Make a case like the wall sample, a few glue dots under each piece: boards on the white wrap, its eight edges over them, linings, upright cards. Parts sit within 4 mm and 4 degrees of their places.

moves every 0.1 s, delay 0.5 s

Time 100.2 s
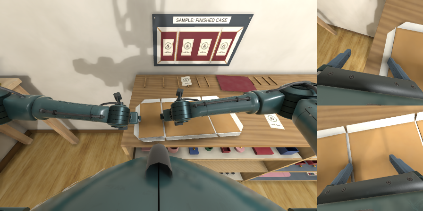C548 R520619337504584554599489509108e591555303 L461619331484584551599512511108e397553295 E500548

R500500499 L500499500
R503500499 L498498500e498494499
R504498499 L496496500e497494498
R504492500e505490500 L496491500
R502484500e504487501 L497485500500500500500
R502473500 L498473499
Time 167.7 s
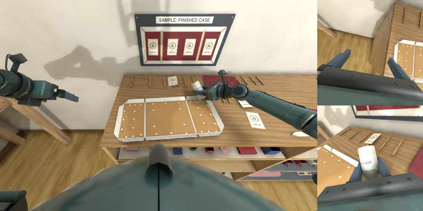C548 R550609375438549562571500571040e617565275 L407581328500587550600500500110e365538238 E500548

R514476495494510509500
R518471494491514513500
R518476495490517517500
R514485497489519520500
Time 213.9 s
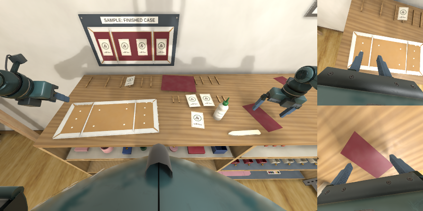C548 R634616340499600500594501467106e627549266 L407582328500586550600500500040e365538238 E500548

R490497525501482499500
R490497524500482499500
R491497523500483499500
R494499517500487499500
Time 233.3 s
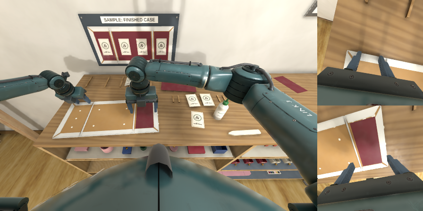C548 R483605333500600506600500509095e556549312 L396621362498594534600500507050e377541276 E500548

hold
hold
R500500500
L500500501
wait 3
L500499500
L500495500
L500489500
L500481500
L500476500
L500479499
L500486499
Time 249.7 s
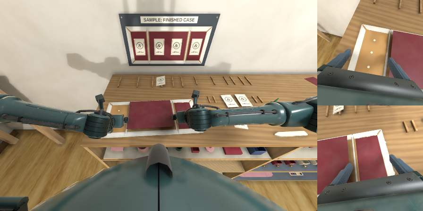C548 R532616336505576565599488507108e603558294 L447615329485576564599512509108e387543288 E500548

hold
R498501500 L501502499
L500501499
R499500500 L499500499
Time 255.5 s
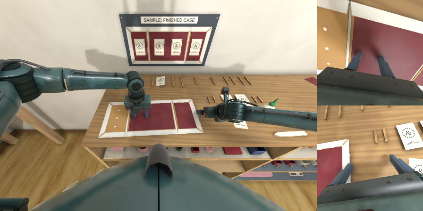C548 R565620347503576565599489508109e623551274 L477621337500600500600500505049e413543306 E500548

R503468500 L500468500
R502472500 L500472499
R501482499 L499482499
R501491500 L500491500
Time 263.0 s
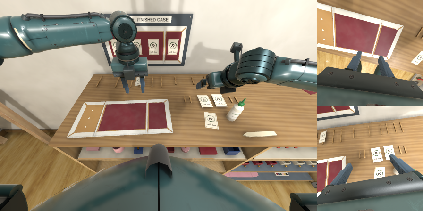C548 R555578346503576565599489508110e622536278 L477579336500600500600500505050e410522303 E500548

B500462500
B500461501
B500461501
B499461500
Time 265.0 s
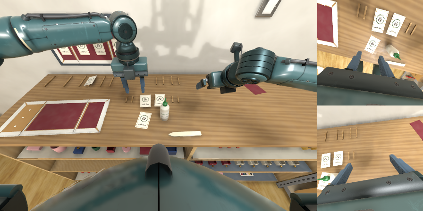C548 R555578346503576565599489508110e619536278 L477579336500600500600500505050e408522303 E500548

B500466500
B500467501
B500468501
B500470500
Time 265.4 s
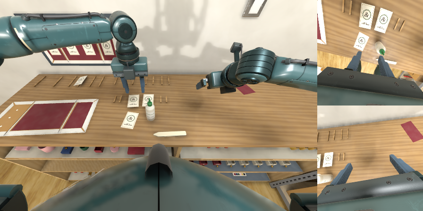C548 R555578346503576565599490508110e621536278 L477579336500600500600500505050e410522303 E500548

B500471500
B500472500
B500473500
B500475500
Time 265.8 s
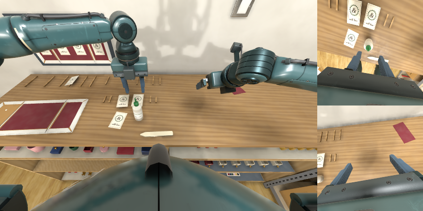C548 R555578346503576565599490508110e620536278 L477579336500600500600500505050e408522303 E500548

B500477500
B500479500
B500480500
B500481500
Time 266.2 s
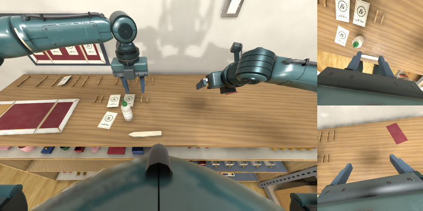C548 R555578346503576565599490508110e621536278 L477579336500600500600500505050e410522303 E500548

B500483500
B500485500
B500487500
B500489500
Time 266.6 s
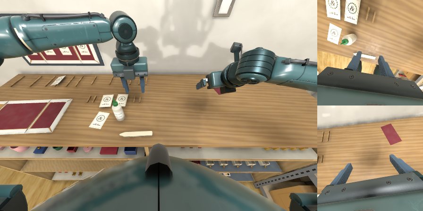C548 R555578346503576565599489508110e622536278 L477579336500600500600500505050e410522303 E500548

B500491500
B500493500
B500495500
B500496500
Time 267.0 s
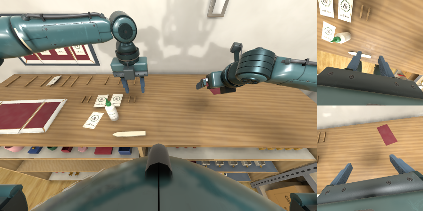C548 R555578346503576565599490508110e622536278 L477579336500600500600500505050e410522303 E500548

hold
hold
hold
R502503506500500500460 L493500499501500500500
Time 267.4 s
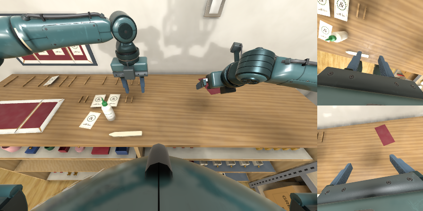C548 R555578346503576565599490508110e621536278 L477579336500600500600500505050e409522303 E500548

R506507513499499501460 L485501498503500500500
R511514523499498501460 L472501497506501500500
R515519533499497501460 L460502496509501500500
R518522539498497502467 L453502495510501501500
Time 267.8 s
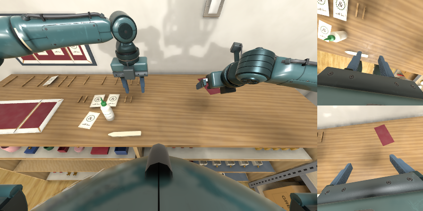C548 R555578346503576565599489508110e622536278 L477579336500600500600500505050e410522303 E500548

R519523541498497502500 L451502494510501501500e458503465
R519524542498496502500 L450502494510501501500
R519523542498496502500 L449502494511501500500
R519523541499497502500e488506515 L449502494511500500500
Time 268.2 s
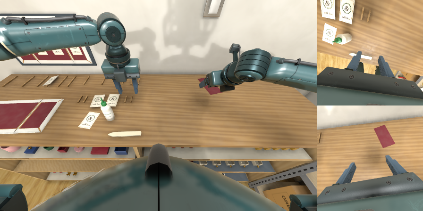C548 R559583355500577564599491511079e621538278 L465579335500600509600500504050e398523296 E500548

R520523542499497502500 L449502494510500501500
R520523542498497502500 L450501494510501501500
R519524542498497502500 L449502494511501501500
R518522541499497501500 L451502494510501501500
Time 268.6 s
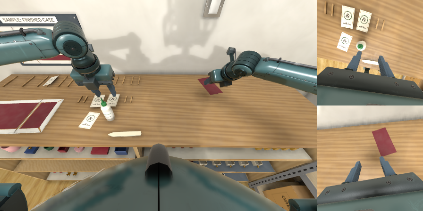C548 R566593371495579561599494516055e620541281 L447580333500597523600500503050e385524284 E500548

R517521537499497501500 L456501494509501501500
R513516528499498501500 L468501496507500501500
R508510518500499501500 L479501497504500500500
R503504509 L490500499502500500500
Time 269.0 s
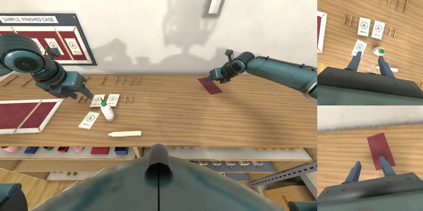C548 R576605391489581557598498521055e610546291 L422580330500592540600500501050e368533255 E500548

R500502502500500500500
R500500500 L500500500
hold
hold
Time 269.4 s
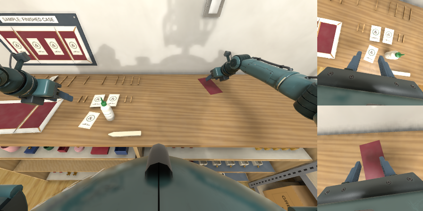C548 R581612403486582556597500524055e598552299 L408581328500587550600500500050e365537239 E500548

R501506501500499500500
R501513502
R501520502500498499500
R501522502
R501519501
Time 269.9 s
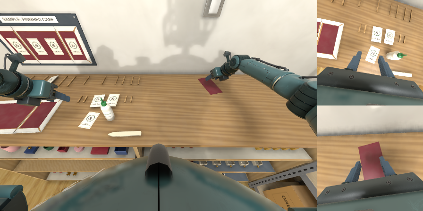C548 R581612404486582556597500524055e597552300 L407581328500586550600500500050e365538238 E500548

R500513500
R500507500
R500505499
R500505496
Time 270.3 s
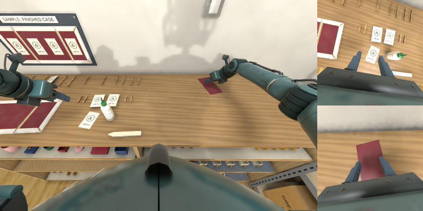C548 R582618404485582555596499527055e595555301 L407581328500586550600500500050e365538238 E500548

R500505492497500499500
R499505483494501499500e514493493
R500506476492502498500e519490490
R500506470491503498500e522490489
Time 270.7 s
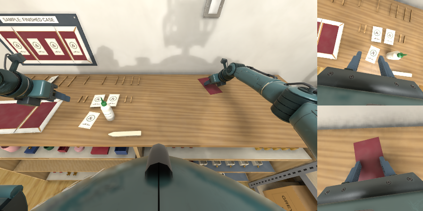C548 R582622405485582556596499527055e592558302 L407581328500586550600500500050e365538238 E500548

R500506467490503498500e521491488
R500506466490503498500e519491488
R500507465490503498500
R500507465489503498500
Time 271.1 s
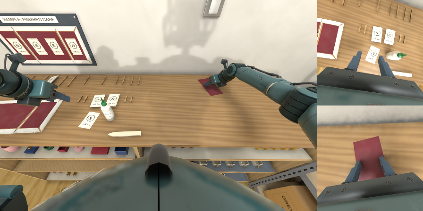C548 R582622400487584553597499526055e596557300 L407581328500586550600500500050e365538238 E500548

R501507465490502499500
R501507465490502499500
R501507465490503499500
R500507468490503499500
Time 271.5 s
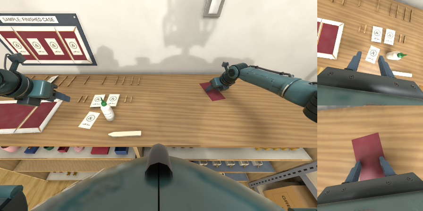C548 R582622386492591542598499521055e606551294 L407581328500586550600500500050e365538238 E500548

R500507471491503499500
R500507477493502500500
R501507484495501500500e504497496
R501506491
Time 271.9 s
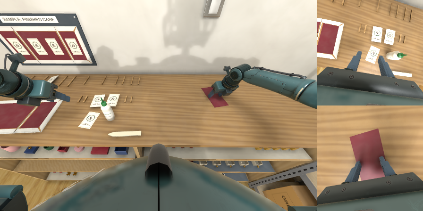C548 R582622373495595531598499517055e612549289 L407581328500586550600500500050e365538238 E500548

hold
R501502496
R501498496
R501489497
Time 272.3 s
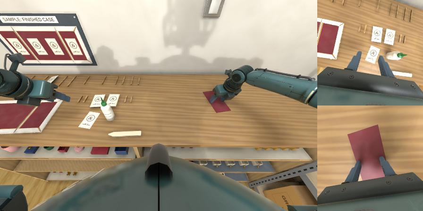C548 R582622365497597524599499515055e614548287 L407581328500586550600500500050e365538238 E500548

R500481499
R500483500
R500489501
R500495500
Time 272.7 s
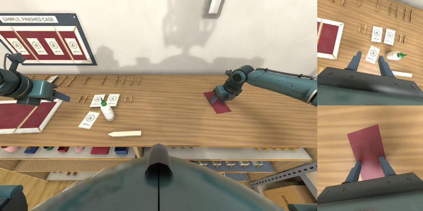C548 R582622363497597522599499515055e615547286 L407581328500586550600500500050e365538238 E500548

hold
hold
hold
hold
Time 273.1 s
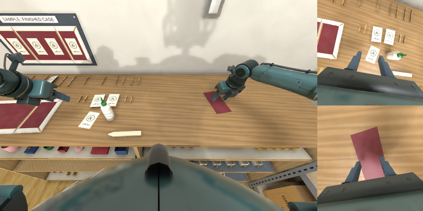C548 R582616363497598522599499515055e616545285 L407581328500586550600500500050e365538238 E500548

R499499507501500500493
R497498516502499500500
R495497530505499501500
R493496541507498502500
R492496545508498501500e475502523
R492496544508498501500
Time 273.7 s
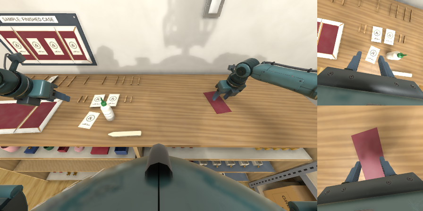C548 R582615363497598522599500514055e616544285 L407581328500586550600500500050e365538238 E500548

R494495535507498501500
R496498522504499501500
R499498511502500500500
hold
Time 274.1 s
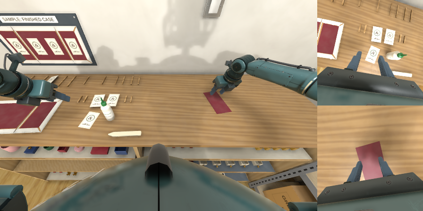C548 R580614375495596528599500516048e610546291 L407581328500586550600500500050e365538238 E500548

hold
hold
hold
R500507500
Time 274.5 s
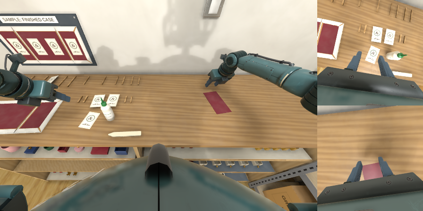C548 R577613390493593536598500519048e600547299 L407581328500586550600500500050e365538238 E500548

R500513500501499500500
R501519500
R501521500500499500500
R500518499
R500513500
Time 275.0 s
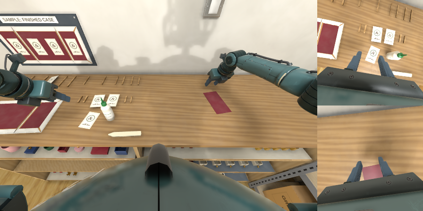C548 R577613390493593537598500519048e600548299 L407581328500586550600500500050e365538238 E500548

R500507500
hold
R499504496
R499504492
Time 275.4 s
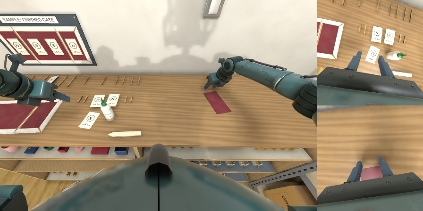C548 R577621390493593537598500520048e599552299 L407581328500586550600500500050e365538238 E500548

R500504486498501500500
R502504481495502500500
R504504476492504499500e510493494
R505505473491506499500e511492493
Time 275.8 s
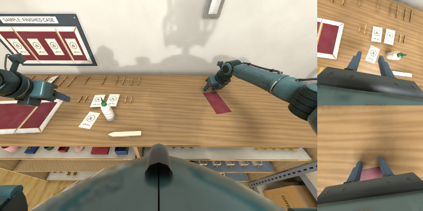C548 R577623390493593537598500520048e598553299 L407581328500586550600500500050e365538238 E500548

R505505469489506499500e511495492
R506505466488507500500e511496492
R506505465488507500500
R506505465488507500500
